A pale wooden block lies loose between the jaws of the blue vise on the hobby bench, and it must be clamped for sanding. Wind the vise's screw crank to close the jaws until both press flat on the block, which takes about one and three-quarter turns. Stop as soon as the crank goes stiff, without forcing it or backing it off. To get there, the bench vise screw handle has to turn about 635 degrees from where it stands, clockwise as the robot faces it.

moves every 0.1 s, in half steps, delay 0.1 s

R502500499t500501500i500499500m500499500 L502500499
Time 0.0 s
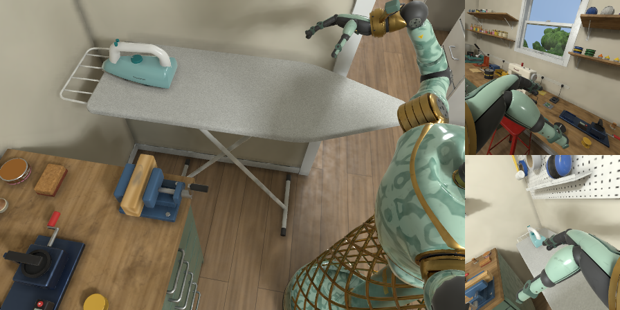C557 R558628417425547454452507587081t513490603i518589604m503590605e636650410 L526620225428542556567520571081t513510603i518411604m503411605e562585261

R490506493499500498500t500509501i500491501m500491500
R475514487496500495500t500511501i500487501m500488500
R452518491491500491500t500514501i500487501m500488500 L503502497
R431518498488498488500t500512500i500488500m500488500
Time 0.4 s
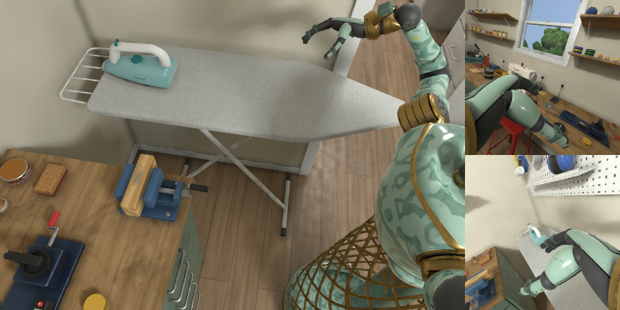C557 R553630415426548453452511587068t513499604i518578605m503580605e636649411 L526620225429542556567520571081t513510603i518411604m503411605e562585262

R417526491487498486500t500502500i500501500m500499500
R410534479487500486500t500510500i500494500m500496500
R410540463488500488500t500504500i500497500m500496500
R414542453488500488500i500497500
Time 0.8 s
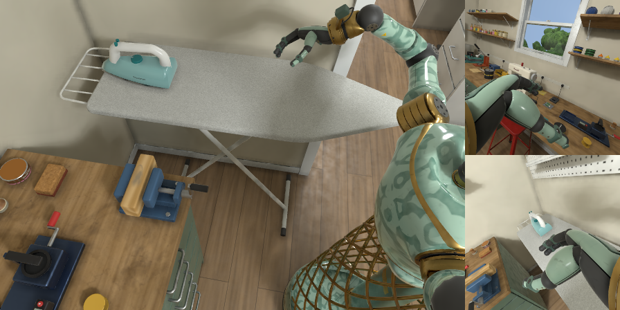C557 R534637412432551447453524585051t513509605i518571606m503573605e625640418 L526620225429542556567520571081t513510603i518411604m503411605e562585261

R421546445488500488500t500501500i500499500m500499500
R427548438488500488500t501515498i500490499m500495499
R435550432488500488500t500500499i500500499m500499500
R442554427489500490500t501511498i500492499m500494499
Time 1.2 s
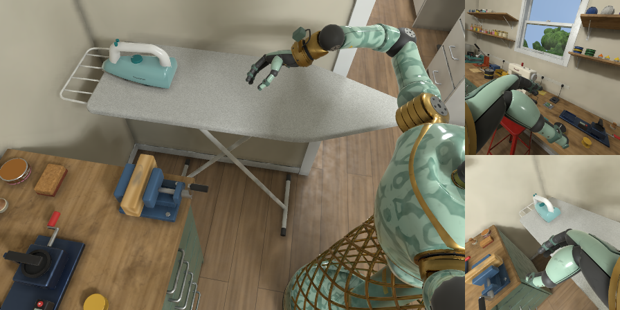C557 R517647400438553442455537582037t513517604i518564605m504568605e609632422 L526620224428542556567520571081t513510603i518411604m503411605e562585261

R449556424489500490500t499493500i500504500m500500501
R456556419488500488500
R463558416487500486500t499493501m500502500e415498476
R469560415487500486500e420508472
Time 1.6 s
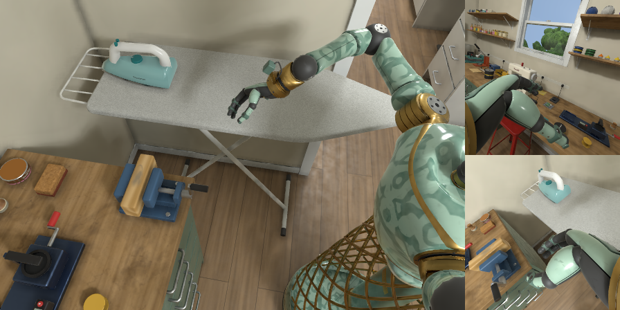C557 R505660383443553438459548578041t513513604i518567605m504567606e591627420 L526620224428542556567520571081t513510603i518411604m503411605e562585261

R472560416487498486500e421514465
R470558417485498487500
R466552428487500486500
R462544443491500489500
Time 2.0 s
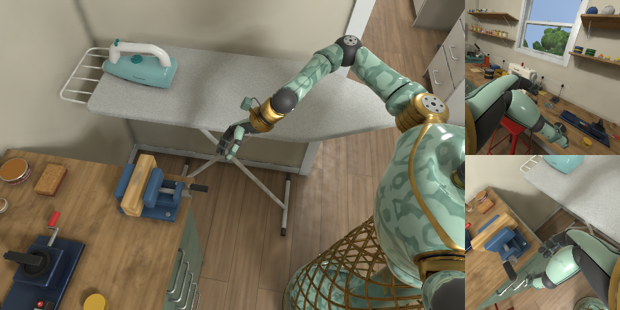C557 R498674364449553432465560572044t512511604i518568605m504568605e574630412 L526620224428542556567520571081t513510603i518411604m503411605e562585261

R466534458492500492500
R474524472493500494500
R485514485
hold
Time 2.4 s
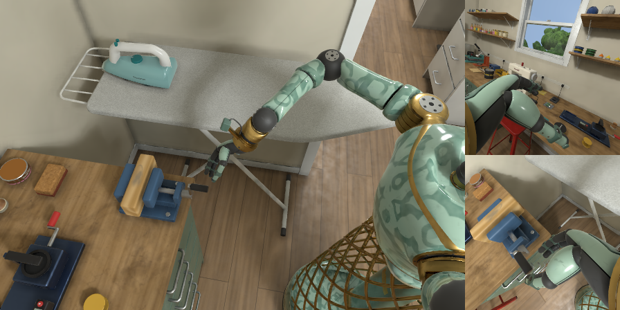C557 R490681355453552429469566569044t512511604i518568605m504568605e563633403 L525620224429542556567519571081t513510603i518411604m503411605e562585261

hold
L503498503
hold
hold
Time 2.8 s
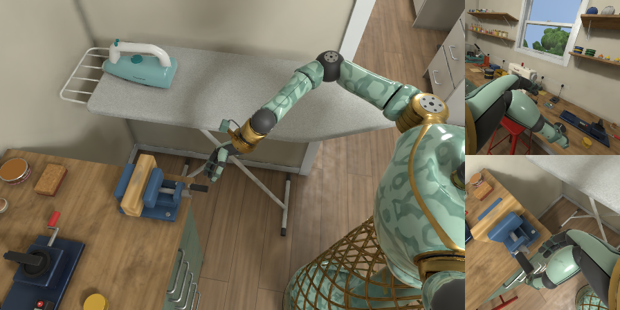C557 R490681355453552429469566569044t512511604i518568605m504568605e562633403 L526620224429542556567520571081t513510603i518411604m503411605e563585261

R505500502
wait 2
R504500500t500502500i500499500
R499508487t500506500i500491500m500491500
R492520473i500489500m500488500
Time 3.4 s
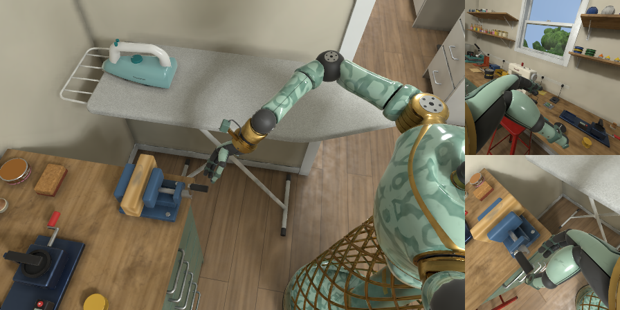C557 R490681354453552429469566569042t512512604i518567605m504568605e563633403 L526620224429542556567519571081t513510603i518411604m503411605e562585261

R483530462t500505500i500495500
R477536453t500504500i500495500
R475534454t500504500
R479528461t500504500i500501500
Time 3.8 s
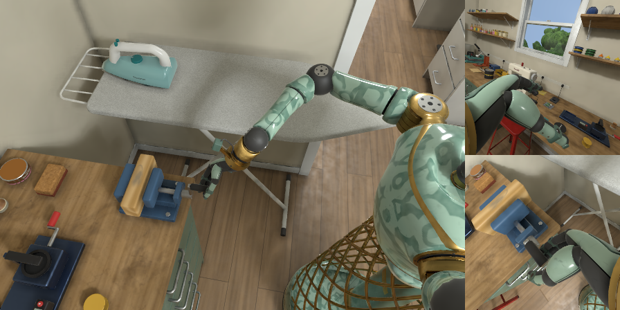C557 R486688345453552429469566569026t512518605i518558605m504556605e557637395 L525620224429542556567519571081t513510603i518411604m503411605e562585261

R485520472i500498500m500499500
R492514482t501512497i500491498m500496499
R496508491t500504499i500497499m500499500
R500504496t500499500i500502500m500502500
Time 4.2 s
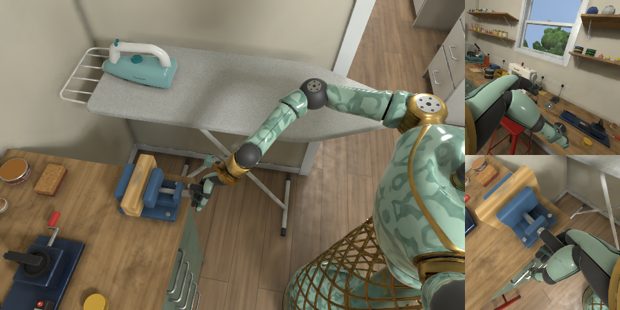C557 R482692339453552429469566569014t513526603i518552604m504554605e553640387 L526620224429542556567519571081t513510603i518411604m503411605e563585261

R501502497
hold
hold
R505500502
Rt500501500i500494500m500494500
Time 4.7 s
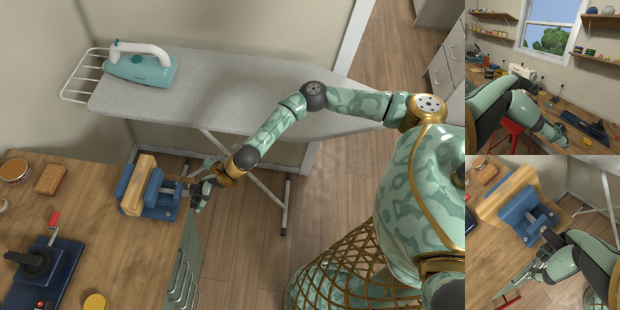C557 R481693338453552429469566569021t513523604i518556605m504557605e552640385 L525620224429542556567519571081t513510603i518411604m503411605e563585261

Ri500484494m500485492
Ri500484494m501485492
Ri499484492m501485491
Ri498486491m501487489
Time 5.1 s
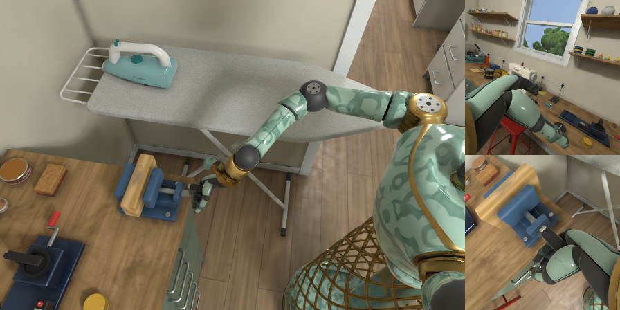C557 R481693338453552429469566569005t513524604i518541600m504542598e552640386 L526620224429542556567519571081t513510603i518411604m503411605e563585261

Ri499490492m500488489
Ri499491491m500489488
Ri500491491m500493489
Rt500501500i500492490m500496491
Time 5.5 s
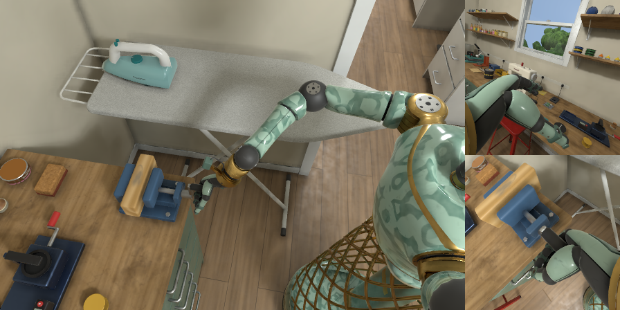C557 R481693338453552429469566568000t512523604i516529590m504527584e552641386 L525620224429542556567519571081t513510603i518411604m503411605e563585261

Ri499493491m500498493
Ri499495493m500500494
R504498500500500500500m500500494
Rm500501495
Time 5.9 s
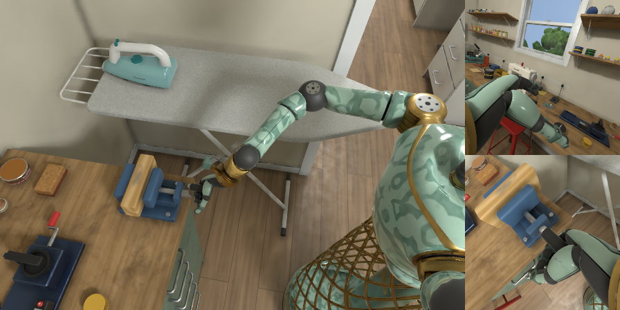C557 R481693338453552429469566568000t512522604i516524584m504525575e552641386 L525620224429542556567519571081t513510603i518411604m503411605e563585261

Rm500501495
R505498502m500502495
R506498508m500502495
R506498515m500502495
R506502524i500497496m500502495
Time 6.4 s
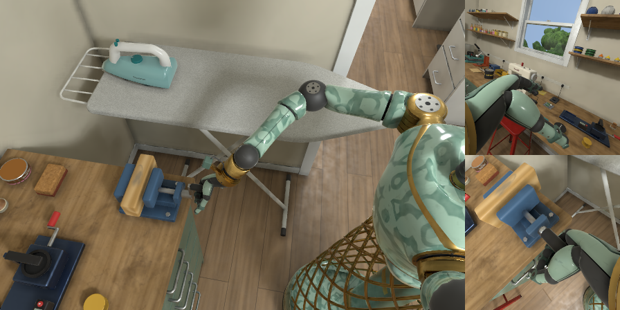C557 R481693339453551428469566568000t512522604i516524584m504527567e553640386 L525620224429542556567519571081t513510603i518411604m503411605e563585261

R506508533i500497495
R505518537m500502497
R505526541m501502496
R506538539t502508498m501502495
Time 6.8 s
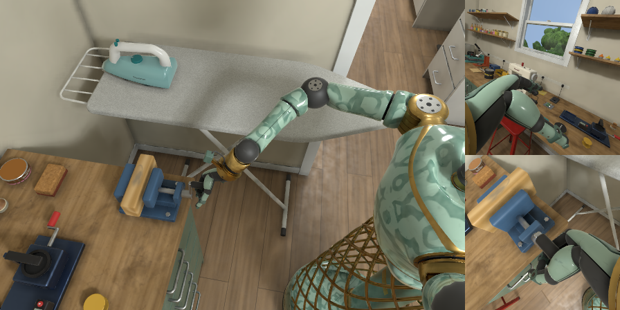C557 R481694344453551429468566568000t512520605i516523582m504529563e554641389 L526620224428542556567519571081t513510603i518411604m503411605e563585261

R503552531t505507499
R501556517
R501554502t504506499m500499501
R502550490t504506499m500498503
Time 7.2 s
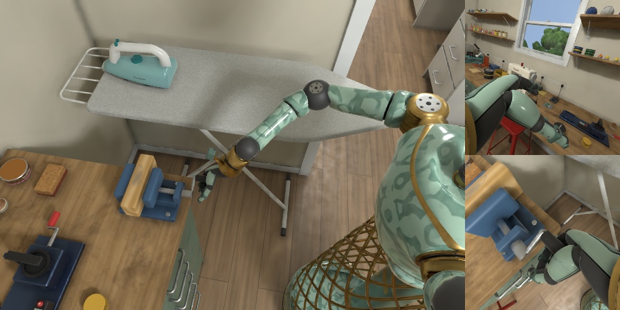C557 R482704351453552429469566568000t515522604i516523582m505531559e555646390 L525620225429542556567520571081t513510603i518411604m503411605e562585262

R504546479t504506499
R502538471t504506499
R500530461t504506499
R495520450
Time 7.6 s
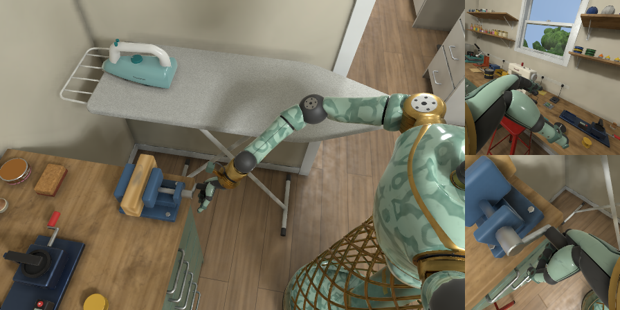C557 R481714347453552429469566568000t516522604i516523582m505529561e554652384 L526620224429542556567520571081t513510603i518411604m503411605e562585261

R495510443t500507499m499500501
R495494439t496507499
R497482444t496507498i499497496
R497470453t497507498
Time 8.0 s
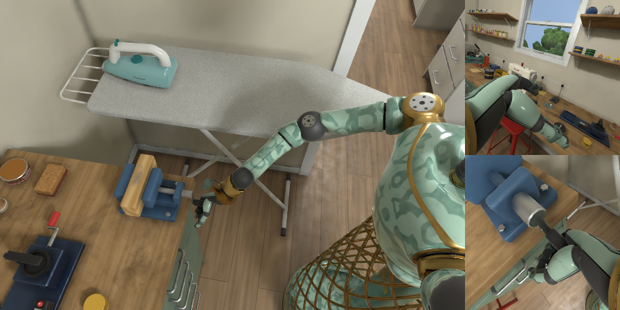C557 R479717337453551428468566568000t514522604i516524582m505529562e553655373 L526620224428542556567520571081t513510603i518411604m503411605e563585261

R499460463
R501452473
R504448485t499506499e494480501
R507444497
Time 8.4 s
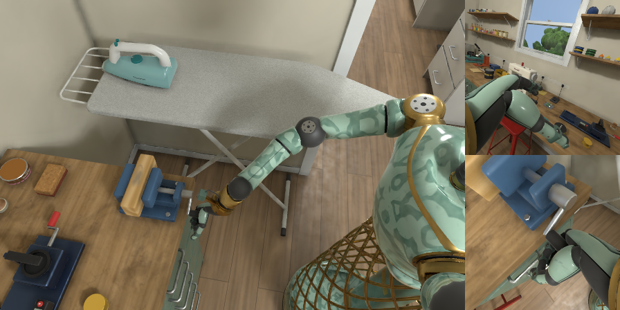C557 R477710327453551428469566568000t511523603i516524582m504529562e551651369 L525620224428542556567519571081t513510603i518411604m503411605e563585261

R508444509
R511450519i500496496
R510456528
R512464538
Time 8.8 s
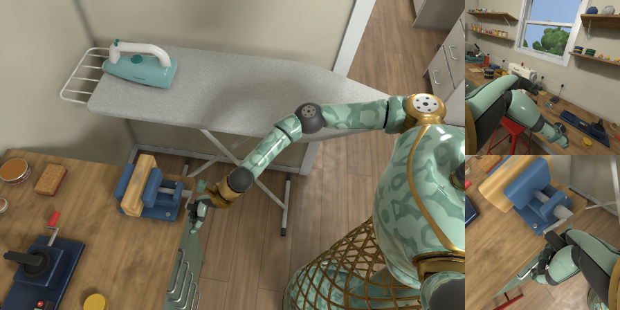C557 R478699328453551429469566568000t511523603i516524582m504529562e550645375 L525620224429542556567519571081t513510603i518411604m503411605e563585261

R514472546
R513482549
R514496553m501501499
R515510554m501502498
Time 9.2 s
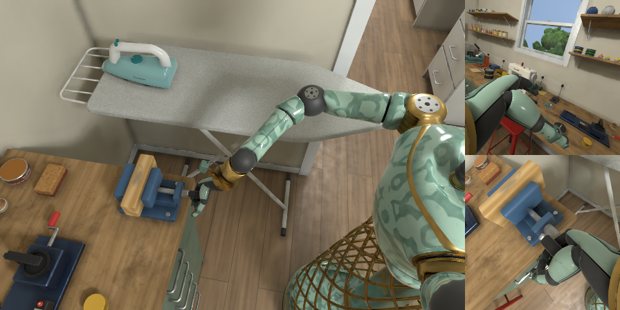C557 R479693337453551428468566568000t511523603i516524582m504529563e552641384 L526620224429542556567519571081t513510603i518411604m503411605e563585261

R514522553i499496495m501502496
R511534545m501502495
R510544537t505506499m500501495
R506554524m499499497
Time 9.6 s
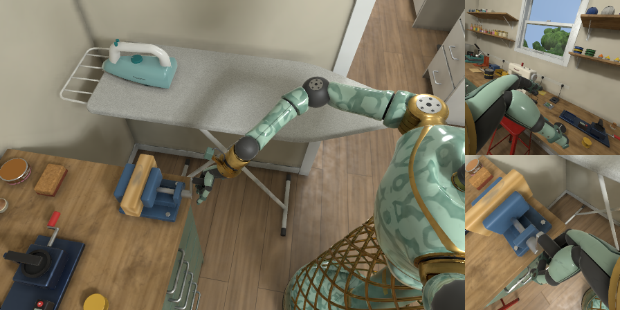C557 R481696347452551429468566568000t511523603i515523582m505531561e555642391 L526620224429542556567520571081t513510603i518411604m503411605e562584262

R504556509t505506499m498497500
R502554495t505506499m499497503
R502550486m500499503
R502544475t505506499
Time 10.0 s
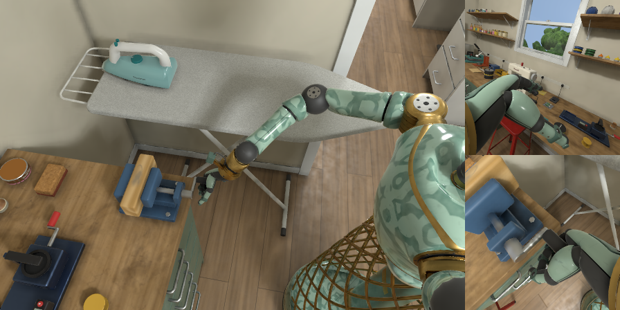C557 R482708350453552429469566568000t514522604i515523582m504529560e555648389 L525620224429542556567519571081t513510603i518411604m503411605e562585261

R500536465
R498526455m500501501
R496514447t505506499
R493502440t499507498
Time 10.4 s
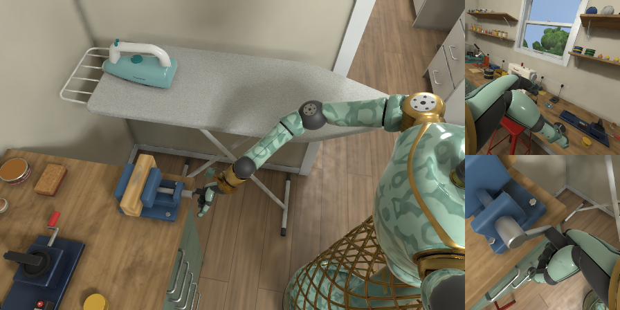C557 R481716344453551428469566568000t515522604i516523582m504529562e554654380 L526620225429542556567520571081t513510603i518411604m503411605e562585261

R495490439t497508498
R499476448t496508498i500497495
R499464459
R500460470
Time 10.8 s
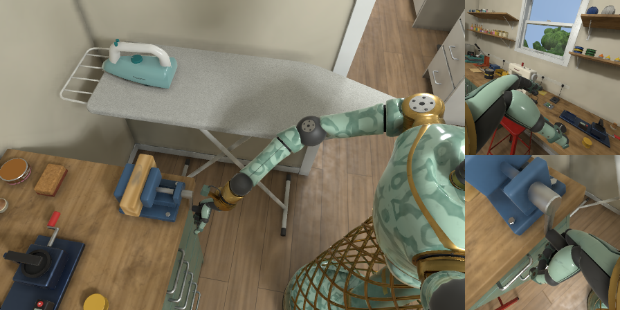C557 R478716332453551428469566568000t512523603i515523581m504529562e552655370 L525620224428542556567519572081t513510603i518411604m503411605e563585261

R503458481
R505462491
R507468497
R507474501
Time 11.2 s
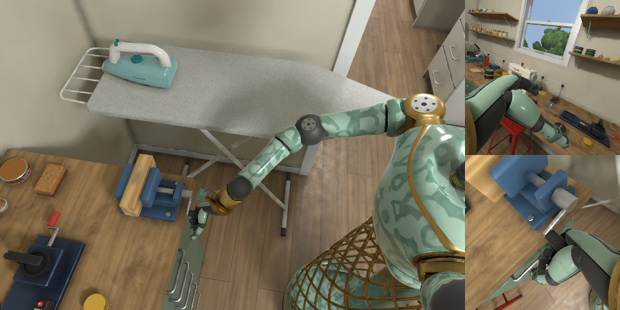C557 R477708327453551428469566568000t511524603i516524581m504529562e550650369 L526620224428542556567520571081t513510603i518411604m503411605e563585261

R508478503 L504500500
R508484503
R506490504
R506492504
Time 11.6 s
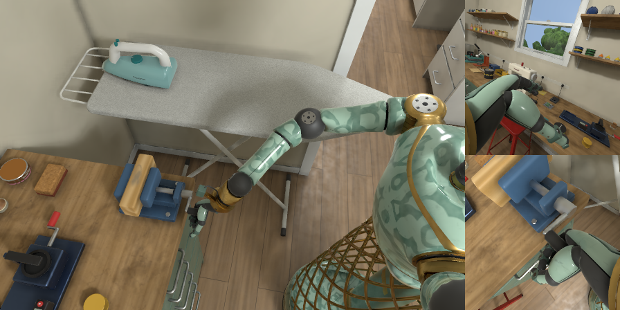C557 R477704327453551428469566568000t511524603i516524580m504529562e550647371 L525620224429542556567519571081t513510603i518411604m503411605e563585261

hold
hold
hold
R511498500t502487501i502535524m500516532e503510497
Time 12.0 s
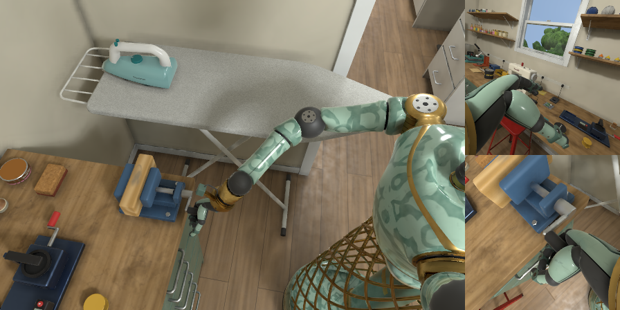C557 R477703327453551428469566568000t511524603i516524580m504529562e550647371 L526620224429542556567519571081t513510603i518411604m503411605e563585261

R515498500t502479502i503569522m499547543
R523498498t501471501i501578507m499550534
R530498498t501476499i499543496m499547512
R541496499t500484498i499507498
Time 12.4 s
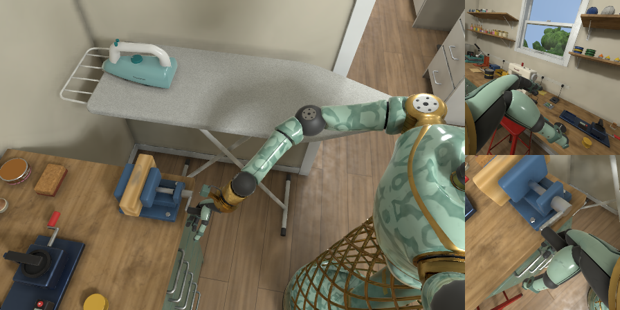C557 R480703326453552429468566568070t512501605i518594602m504572605e550648373 L526620224429542556567520571081t513510603i518411604m503411605e563585261

R553490501i500492505
R561480504
R567472508
R570462511
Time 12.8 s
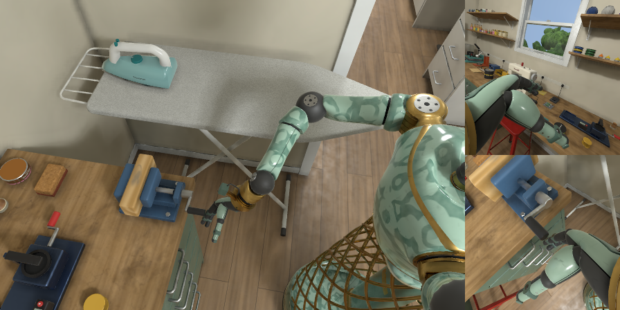C557 R492699326452552429469566569081t512489603i518590604m503590605e552645381 L526620224429542556567519571081t513510603i518411604m503411605e563585261

R570454515
R558452518
R547458517
R534468513
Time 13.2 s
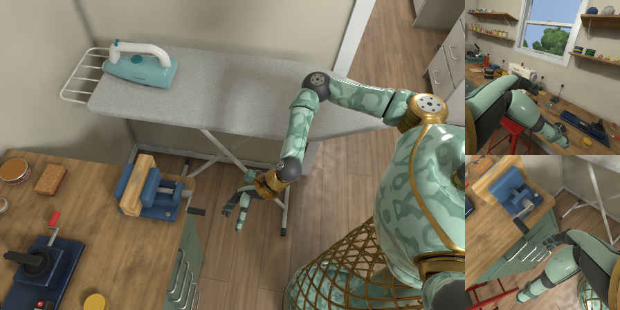C557 R505690330452551429469566569081t512489603i518590604m503590605e555639391 L526620224429542556567520571081t513510603i518411604m503411605e563585261

R523476512
R512486508
hold
hold
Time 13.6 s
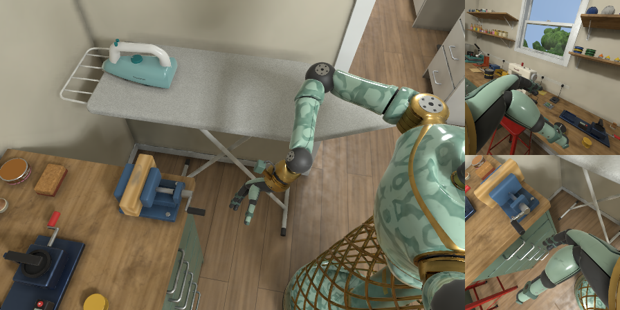C557 R509685332453552429469566569081t512489603i518590604m503590605e557635395 L526620224429542556567519571081t513510603i518411604m503411605e562585261

hold
hold
L503498503
hold
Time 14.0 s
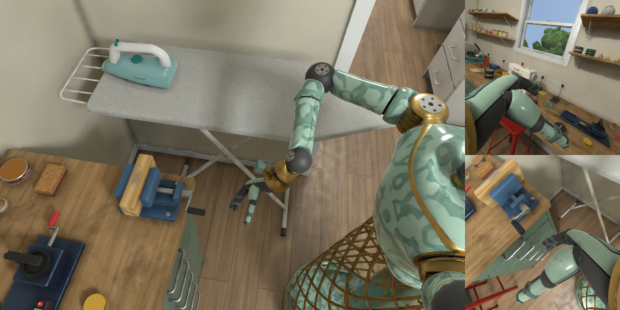C557 R509685331453552429469566569081t512489603i518590604m503590605e557635395 L526620224429542556567519571081t513510603i518411604m503411605e562585261

hold
hold
hold
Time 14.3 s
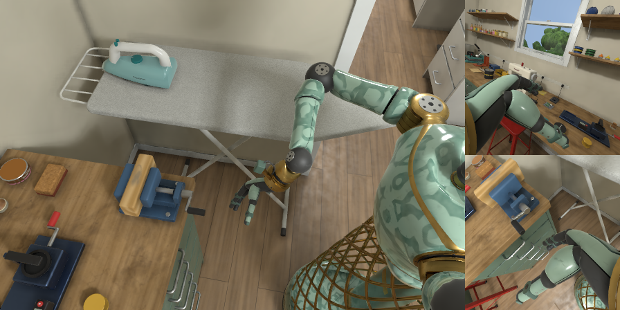C557 R509685332453552429469566569081t512489603i518590604m503590605e557635395 L526620224429542556567519571081t513510603i518411604m503411605e562585261

hold
hold
hold
hold
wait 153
done
